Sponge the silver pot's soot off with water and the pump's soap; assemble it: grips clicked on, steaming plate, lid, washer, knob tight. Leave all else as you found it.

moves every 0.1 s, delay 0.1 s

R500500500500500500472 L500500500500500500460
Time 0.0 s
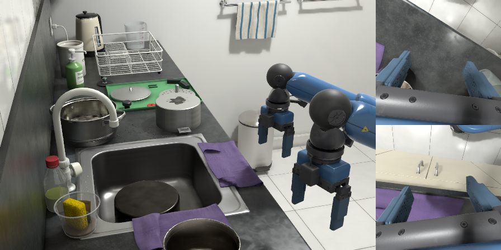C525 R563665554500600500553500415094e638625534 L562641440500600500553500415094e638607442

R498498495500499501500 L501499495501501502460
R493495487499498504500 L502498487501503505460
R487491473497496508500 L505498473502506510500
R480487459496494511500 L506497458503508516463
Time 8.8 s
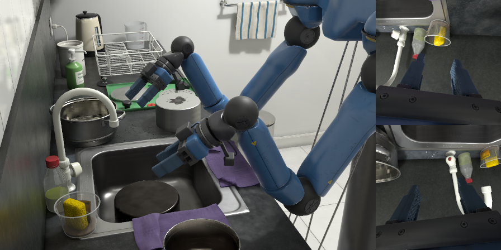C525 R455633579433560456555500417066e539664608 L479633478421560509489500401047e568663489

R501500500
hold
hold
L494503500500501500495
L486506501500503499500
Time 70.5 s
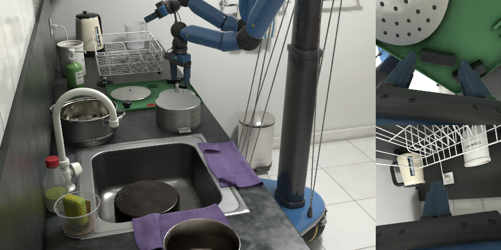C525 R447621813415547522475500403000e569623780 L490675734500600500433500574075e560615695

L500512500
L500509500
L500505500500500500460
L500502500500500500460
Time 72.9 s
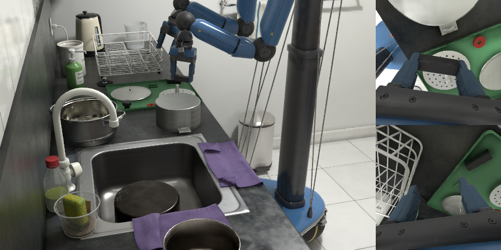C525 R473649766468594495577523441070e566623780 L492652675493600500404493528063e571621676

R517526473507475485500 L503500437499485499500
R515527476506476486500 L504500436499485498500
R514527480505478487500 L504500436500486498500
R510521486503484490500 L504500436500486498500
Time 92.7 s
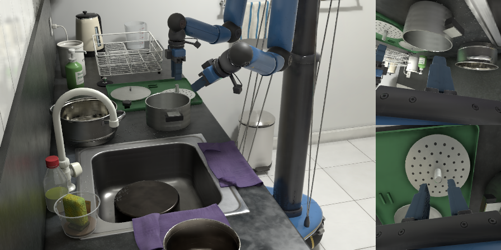C525 R486659703498600498533499406033e547622753 L503638617438564545441500419000e582623653

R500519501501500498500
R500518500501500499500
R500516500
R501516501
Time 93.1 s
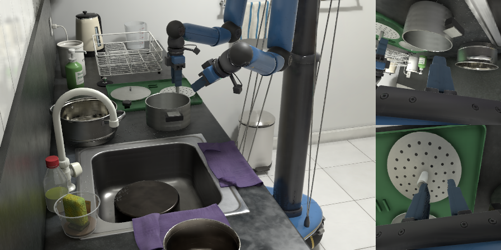C525 R486666703500600500533500406033e548622753 L503637617438564545441500419000e582623653

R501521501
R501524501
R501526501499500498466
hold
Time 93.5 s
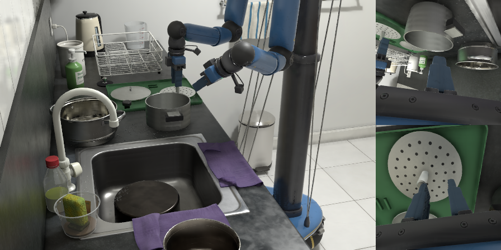C525 R486666703498600502533503406034e547621752 L504637617438564545441500419000e582623654

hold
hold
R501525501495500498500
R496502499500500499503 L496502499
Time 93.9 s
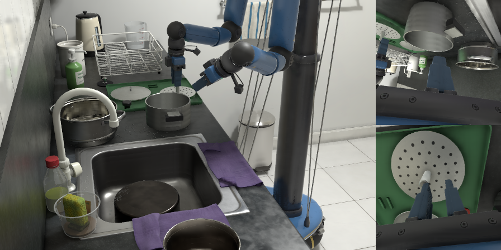C525 R486666704498600504533505406017e546621752 L504637617438564545441500420000e582623654

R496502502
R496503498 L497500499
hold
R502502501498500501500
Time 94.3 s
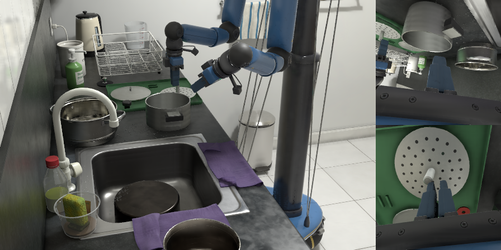C525 R485666703499600506533506406016e545622751 L503638616438564545441500419000e582623653

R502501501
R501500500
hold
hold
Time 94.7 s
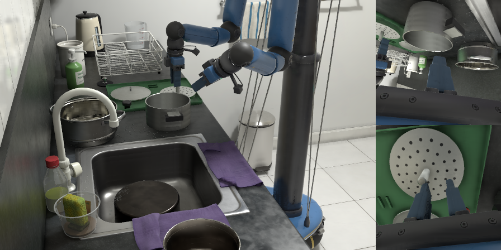C525 R485666704499600505533505406029e546622751 L503638617438564545441500419000e582623653

R499498500500500500505
R500495501
R501491503499500500500
R502490507498500500500
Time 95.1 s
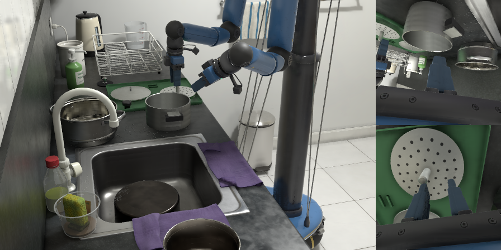C525 R485665704499600505533505406034e546621751 L503638617438564545441500419000e582623653

R504493512497500499500
R505497516497500499500
R504499514497500499500
R503499510
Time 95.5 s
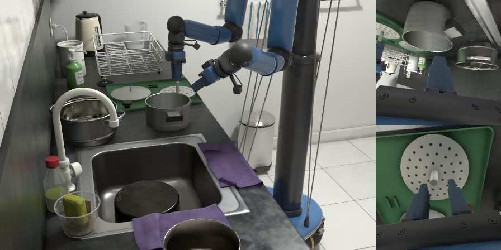C525 R487662709500600501533501406034e549622755 L503638617438564545441500419000e582623653

R501499504499500500500
hold
R500501500
hold
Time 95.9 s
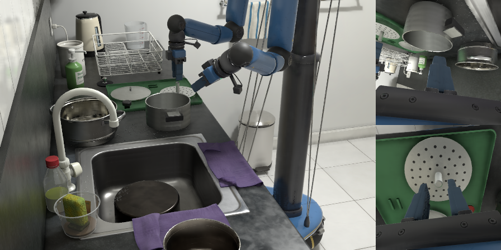C525 R487662711500600499533499406034e551623756 L503638617438564545441500419000e582623653

hold
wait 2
R500500501
hold
hold
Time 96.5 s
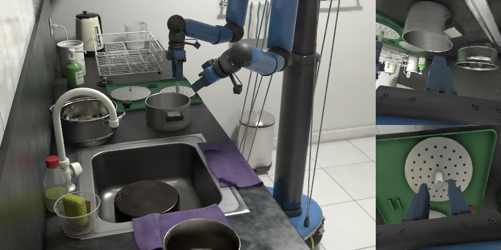C525 R487662711500600499533499406034e551623756 L503638617438564545441500419000e582623653

hold
R500504500
R500508500
R500513500 L500500500
R500516500
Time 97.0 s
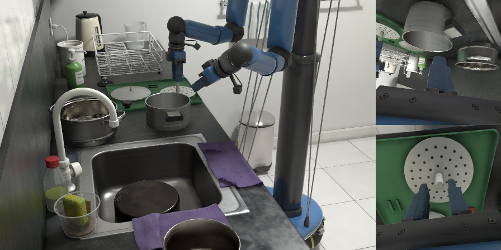C525 R487664711500600499533499406034e551623757 L503638617438564545441500419000e582623653

R500516500
R500514500
R500510500
R500506500500500500466
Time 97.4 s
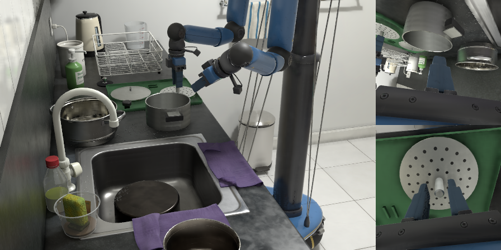C525 R487671711500600499533499406034e552623757 L503638617438564545441500419000e582623653

R500503500
hold
hold
hold
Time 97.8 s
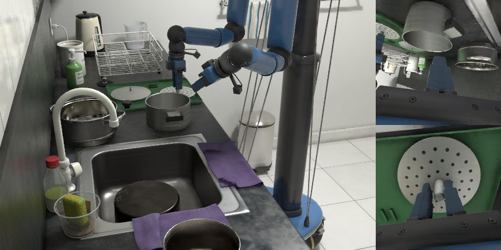C525 R487673711500600499533499406017e552623757 L503638617438564545441500419000e582623653

hold
R500499500
R500493500
R500485500499500501500
R499474499497500504500
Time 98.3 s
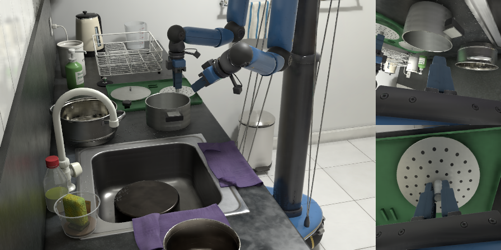C525 R487671711500600499533499406015e552623757 L503638617438564545441500419000e582623653

R498464498495500507500
R497458493495499507500
R496457485496497505500
R492463471497495504500
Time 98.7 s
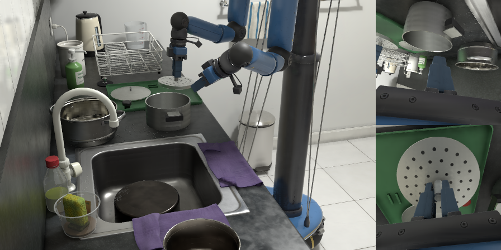C525 R486657710492599493534496406015e553623758 L503638617438564545441500419000e582623653

R488472459497493503500
R485483449499492501500
R485492444502492498500
R486496442503492497500
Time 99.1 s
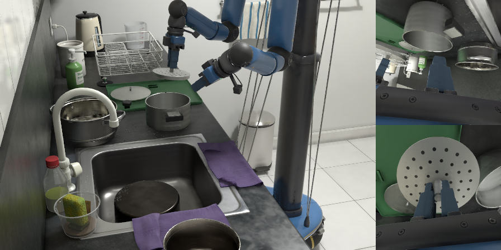C525 R481644693488599489543495410015e542620747 L503638617438564545441500419000e582623653

R486498442503492497500
R487498445503492496500
R488498449504493496500
R491499462504495497500
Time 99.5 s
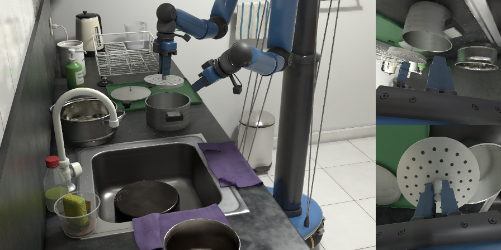C525 R475643667495600494554497416015e528610728 L503638617438564545441500419000e582623653

R494499476504497497500
R497500490
R499499498
R500500501500500500500
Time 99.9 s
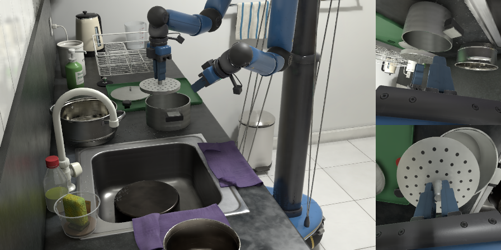C525 R472643655500600499558500418015e522600716 L503638616438564545441500419000e582623653

hold
hold
R503500496
R507501491
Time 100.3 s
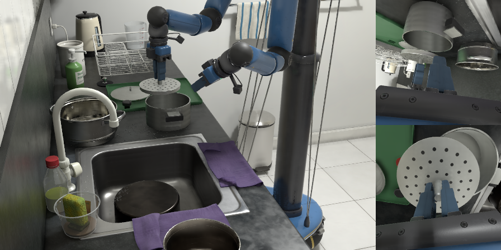C525 R472643656500600499558500418015e521600716 L503638617438564545441500419000e582623653

R512502485
R515503481
R514506481
R511510485
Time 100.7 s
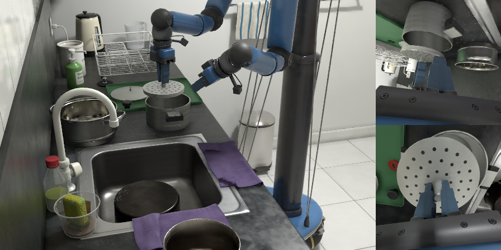C525 R476644649500600500558500418015e523599713 L503638617438564545441500419000e582623653

R506516492
R502521497
R500527500
R500531501
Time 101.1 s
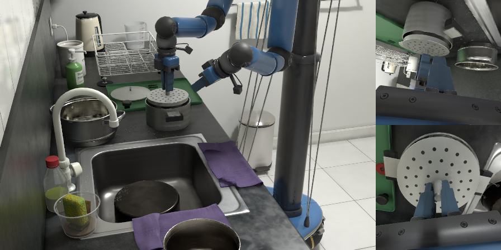C525 R479651645500600500558500418015e524598711 L503638616438564545441500419000e582623653

R500534501
R501533500
R501527499
R500520499
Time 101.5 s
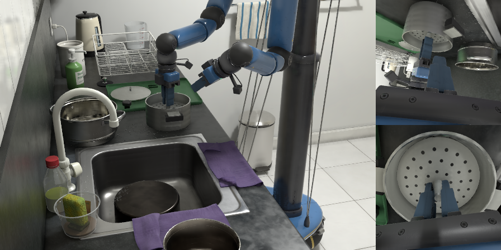C525 R479666645500600500558500418015e524598711 L503638617438564545441500419000e582623653

R500512500
R500506501500500500519
hold
hold
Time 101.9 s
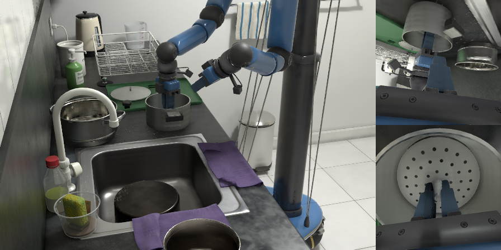C525 R479672645500600500558500418015e523596710 L503638617438564545441500419000e582623653

R500500500
hold
hold
R500498500
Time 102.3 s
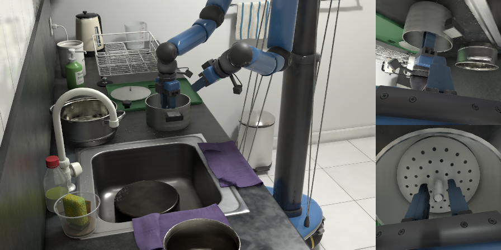C525 R479673645500600500558500418034e523596709 L503638617438564545441500419000e582623653

R500493500
R500486501
R500475501
R499466503500500500490
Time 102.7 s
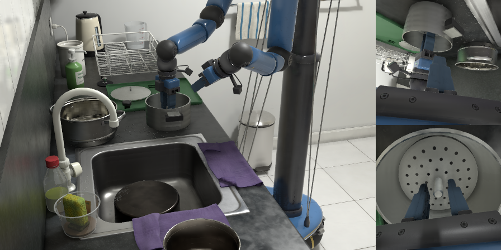C525 R479669645500600500558500418034e524597710 L503638617438564545441500419000e582623653

R495461508500501500500
R489462517500502499500
R481470529500503499500
R474481539500504500500
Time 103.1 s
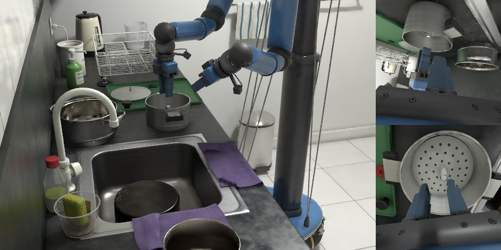C525 R477653649500600499557499418025e524600714 L503638617438564546441500419000e582623653

R470492547501505500500
R468498550501505500500
R467500550500504500500
R467501550500504500500
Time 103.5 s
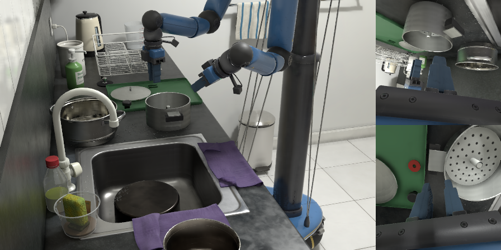C525 R464648668500600499551499414024e520604724 L503638617438564545441500419000e582623653

R468500550501504500500
R468501550501504500500
R468503548500505500500
R469508546500505500500
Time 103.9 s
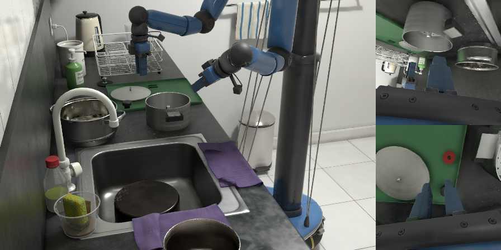C525 R450648691500600499546499411024e515606734 L503638617438564545441500419000e582623653

R473517541501504500500
R478525534501504501500
R485524523500503501500
R492517513
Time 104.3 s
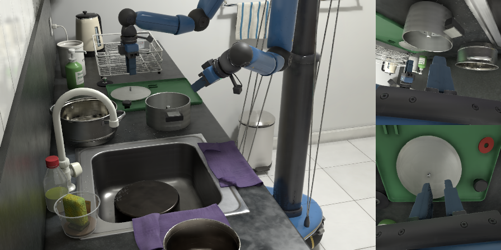C525 R438656709500600499539499408024e510606741 L503638617438564545441500419000e582623653

R497508506
R500502501501501500500
R500500500
hold
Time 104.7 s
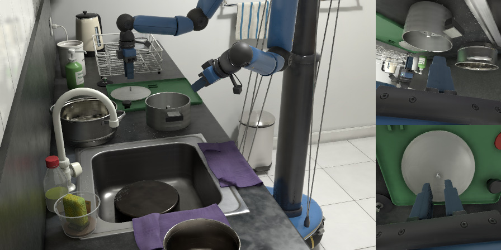C525 R436661713500600499538499407024e510605743 L503638617438564545441500419000e582623653

R500500500
R500504500
R500509500
R501514501
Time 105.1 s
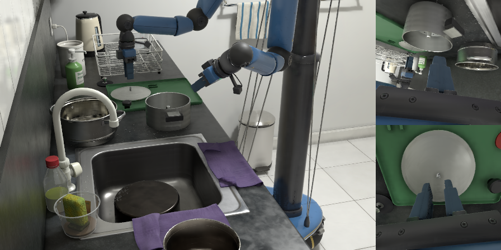C525 R435661713500600500538500407024e509605743 L503638617438564545441500419000e582623653

R501518501
R501519501
R500516500
R500514500
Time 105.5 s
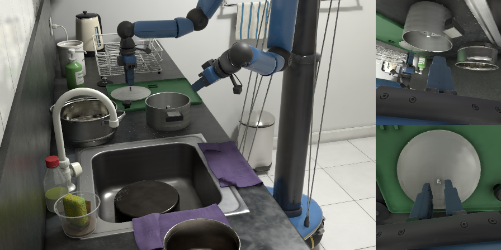C525 R436669713501600500538500407024e510605743 L503638617438564545441500419000e582623653

R500512500
R500509500
R500505500500500501476
R500502500
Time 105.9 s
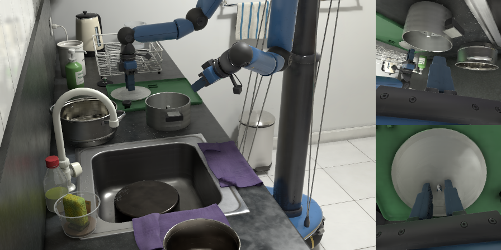C525 R436675713500600500538500407024e509605743 L503638617438564545441500419000e582623653

hold
hold
hold
hold
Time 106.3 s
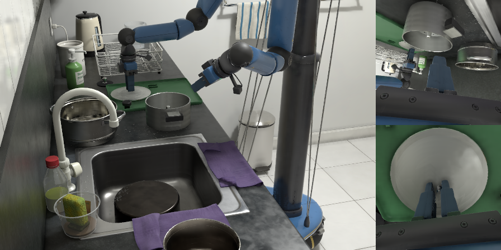C525 R436675713500600500538500407007e509605743 L503638617438564545441500419000e582623653

R500498500
R500493500
R500486500
R501475500
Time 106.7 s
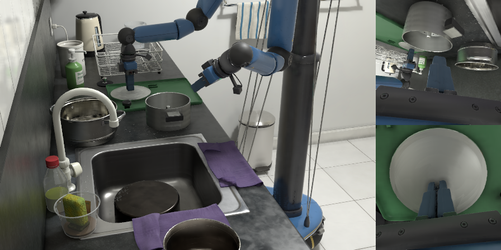C525 R435674713500600500538500407007e510605743 L503638617438564545441500419000e582623653

R501464500
R503458495500499499500
R507458489500497499500
R514463478500495500500
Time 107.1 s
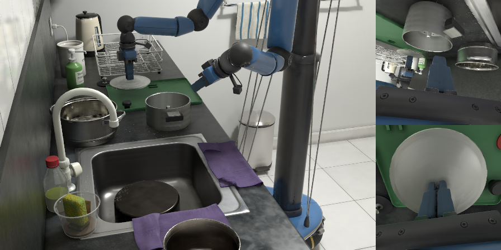C525 R436660712500600500538500408007e510606743 L503638617438564545441500419000e582623653

R520470467500494500500
R526481458500493500500
R529491453500493500500
R531496450500493499500
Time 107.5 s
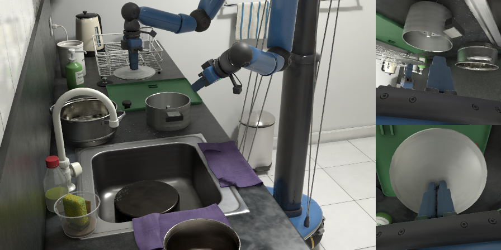C525 R444647699500600500546500411007e513606737 L503638617438564545441500419000e582623653

R531497450500492499500
R531498450499492500500
R531498450499493500500
R530498452500493500500
